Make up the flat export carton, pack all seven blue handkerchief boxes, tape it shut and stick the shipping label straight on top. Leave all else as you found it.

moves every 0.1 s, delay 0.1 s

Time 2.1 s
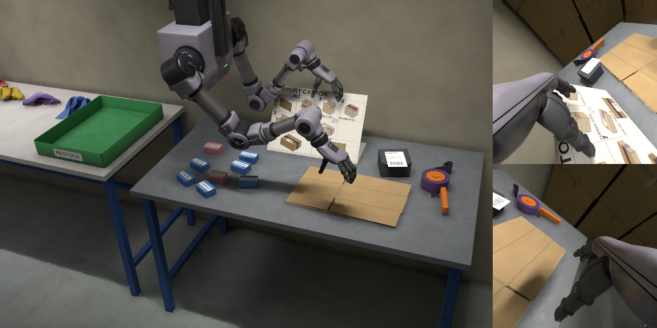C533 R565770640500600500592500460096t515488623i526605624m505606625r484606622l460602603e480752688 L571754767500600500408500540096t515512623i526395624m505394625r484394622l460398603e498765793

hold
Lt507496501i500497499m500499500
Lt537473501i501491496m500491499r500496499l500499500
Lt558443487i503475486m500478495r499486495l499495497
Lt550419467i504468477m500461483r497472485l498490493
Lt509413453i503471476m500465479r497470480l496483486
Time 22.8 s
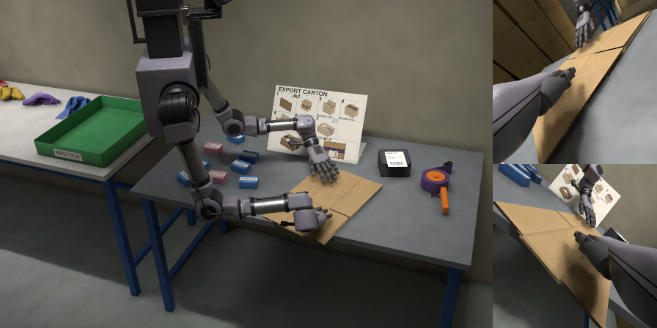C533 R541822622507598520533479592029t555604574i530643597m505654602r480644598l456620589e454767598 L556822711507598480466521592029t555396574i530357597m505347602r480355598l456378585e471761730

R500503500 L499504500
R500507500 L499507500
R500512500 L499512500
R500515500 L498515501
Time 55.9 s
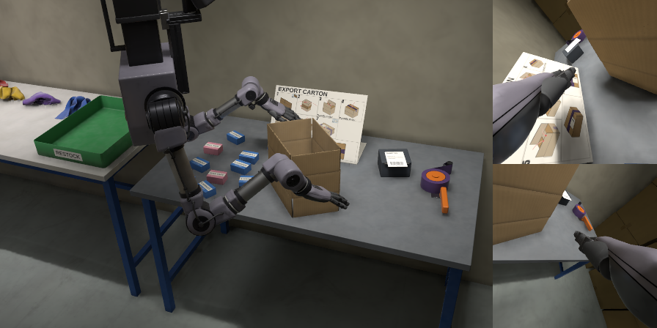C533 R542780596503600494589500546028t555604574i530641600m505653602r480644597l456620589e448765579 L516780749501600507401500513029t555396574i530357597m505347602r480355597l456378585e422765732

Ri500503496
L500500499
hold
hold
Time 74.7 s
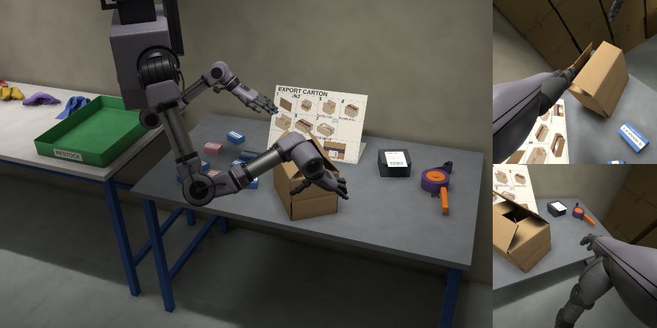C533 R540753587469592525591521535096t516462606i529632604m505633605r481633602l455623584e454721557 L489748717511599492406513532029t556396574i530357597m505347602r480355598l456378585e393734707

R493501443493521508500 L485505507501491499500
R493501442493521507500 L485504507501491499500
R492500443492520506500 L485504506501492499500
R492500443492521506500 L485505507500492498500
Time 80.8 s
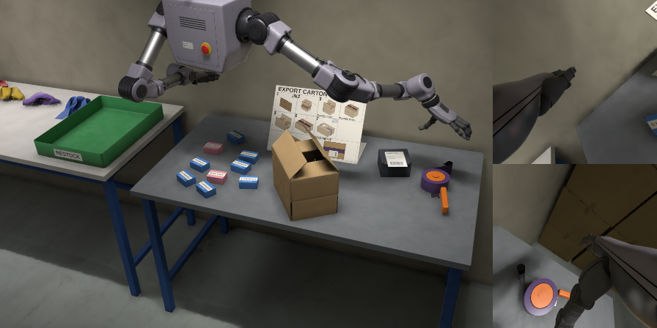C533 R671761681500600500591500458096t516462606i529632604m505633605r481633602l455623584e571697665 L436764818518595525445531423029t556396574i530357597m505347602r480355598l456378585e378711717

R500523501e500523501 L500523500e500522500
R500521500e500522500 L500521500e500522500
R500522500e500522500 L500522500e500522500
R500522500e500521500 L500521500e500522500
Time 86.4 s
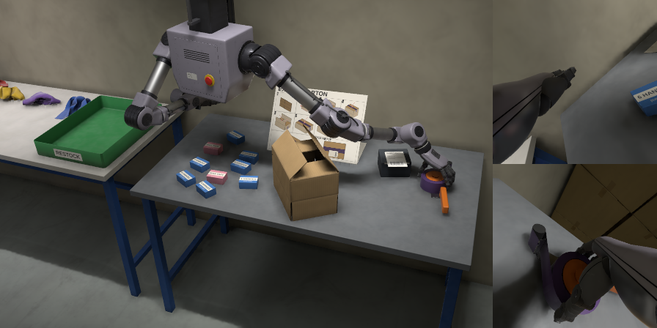C533 R670810683500600500591500458096t515486622i526607623m505607625r484602621l461599605e569740681 L436793818518595525445531423029t556396574i530357597m505347602r480356598l456378585e378741717

Rt500499499i500502499m500501499r500502500l499502499
Rt500499499m500501499r500502500l500501499
Rt500494497i501505497m500505497r499505499l499507496
Ri501505497m500508495r499508497
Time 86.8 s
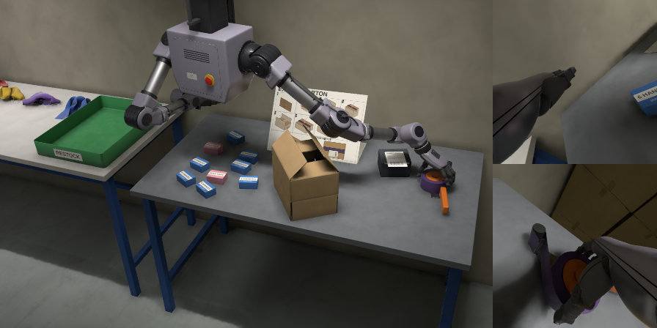C533 R670810683500600500591500458096t515484621i526609622m505608624r484604621l461600604e569740681 L436793818518595525445531423029t556396574i530357597m505347602r480355598l456378585e378741717

Rt500496498r499510495l498507495
Ri500502499l499506496
Ri500501500m500501500
Ri500501500
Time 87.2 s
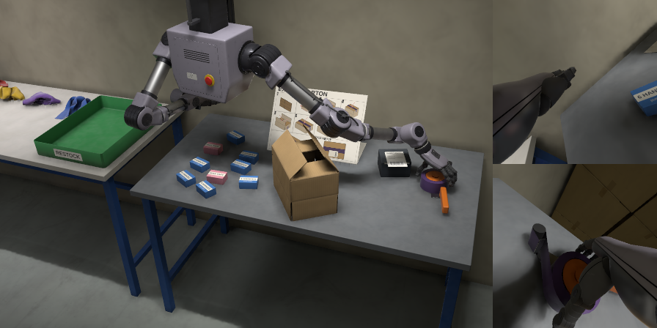C533 R670810683500600500591500458096t515479618i527613619m505615620r483614617l459609598e569740681 L436793818518595525445531423029t556396574i530357597m505347602r480355598l456378585e378741717

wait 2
Rt500504502i500497502m500496502r500497502l502491506
Rt500506503i500496503m500494503r500496503l502490507
Ri499495503m500495503r500496503
Rt500504502i499494503m500495503r500495503l501496502
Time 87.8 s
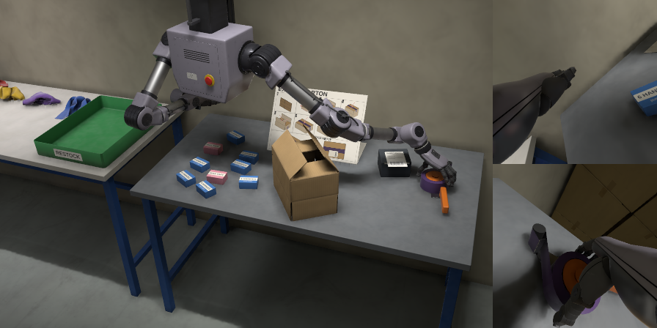C533 R670810683500600500591500458096t515483620i527611621m505611623r483612619l461601604e569740681 L436793818518595525445531423029t556396574i530357597m505347602r480355598l456378585e378741717

Rt500503502i499494503m500495502r501494503l501497502
Rt500500501m500495501r501494502l501495502
Rt500498499i500499500m500495501r501495501l501496502
Rt500504501i500497501m500501500r500495500l499503498
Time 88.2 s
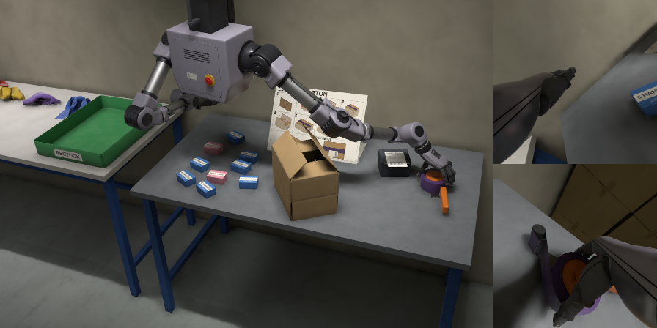C533 R671810683500600500591500458096t515482621i526609623m505606625r484605622l462594607e569740681 L436793818518595525445531423029t556396574i530357597m505347602r480355598l456378585e378741717

Rt500514504i500494502m500501500
Rt500515505m500501500
Rt500514504i500494502m500498500
Rt500515504
Rt501517504i500493502
Rt501517505i499492503m500498501
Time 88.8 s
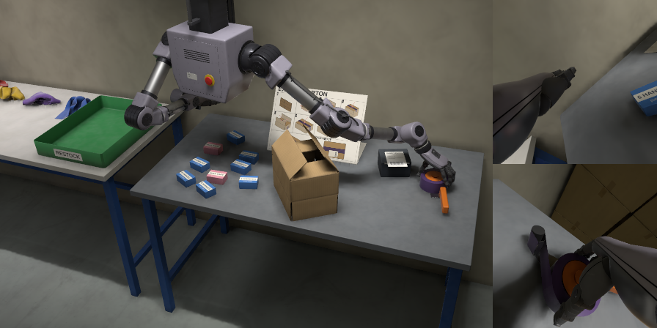C533 R671810684500600500591500458096t515485622i526608623m505605625r484601622l462595607e569740681 L436793818518595525445531423029t556396574i530357597m505347602r480355598l456378585e378741717

Rt501518505i499491503
hold
Rt501522505m500497500
hold
Rt501523505i499490503m500495500
Rt501523505i499488504m500494501r500497501
hold
Rt501525505i499487504r500496501
Rt501527505i499486504m500494501r500497500
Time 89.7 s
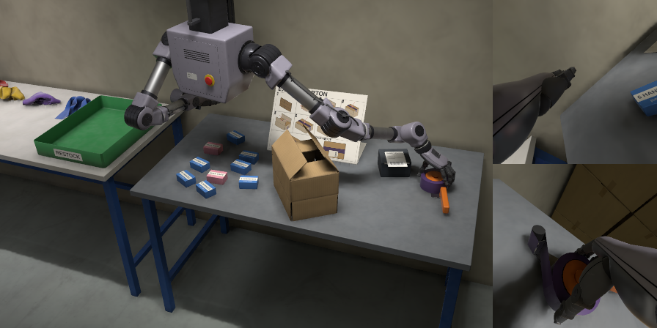C533 R671810684500600500591500458096t515486622i526607624m505605625r484601622l462595606e569740681 L436793818518595525445531423029t556396574i530357597m505347602r480355598l456378585e378741717

hold
Rt501529505i499486504m500493501
R500501499t501531505i499486504
R500498499
R500491499t502532505i499483504m500491501
R500481499t502533505
R502470499t502534505i499482505m500490501
R502463499t502535504i499483504r500496501
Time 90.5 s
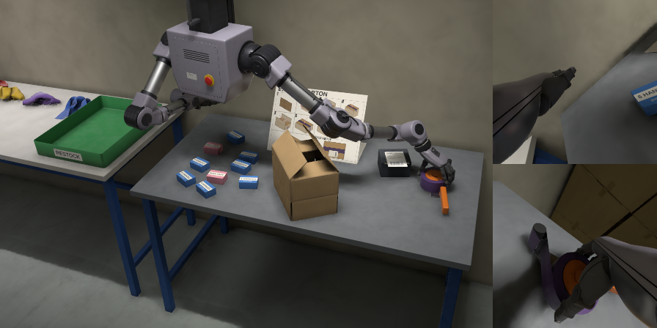C533 R670805683500600500591500458096t515487623i526606624m505606625r484601621l462596606e569737675 L436793818518595525444531423029t556396574i530357597m505347602r480355598l456378585e377741717

R502466500
R501474500t501537504i499478505m500489501
R500485500t502540504i499478505
R500492500
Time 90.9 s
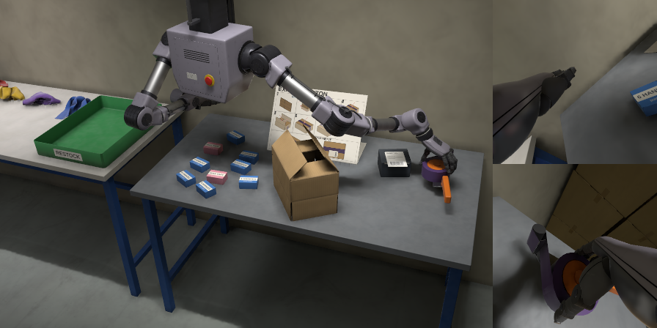C533 R671794683500600500591500458096t515486622i526608623m505604626r484600622l462596606e570731668 L436793818518595525444531423029t556396574i530357597m505347602r480355598l456378585e377741717

Rt503543504i499478505
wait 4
R501499499
hold
hold
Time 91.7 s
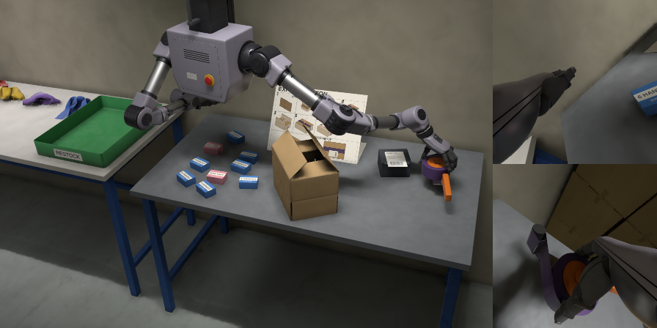C533 R670793683500600500591500458096t514486622i526608624m505604626r484600622l462596606e571729667 L436793818518595525445531423029t556396574i530357597m505347602r480355598l456378585e378741717

hold
Rt504543504i498477505r500496501 Lt503502501i500501502
Lt518518511i499508509m500506506r500502502l500500501
Lt521547530i498518517m500519515r501511510l501502503
Lt500575544i496532523m500533520r502517514l502510511
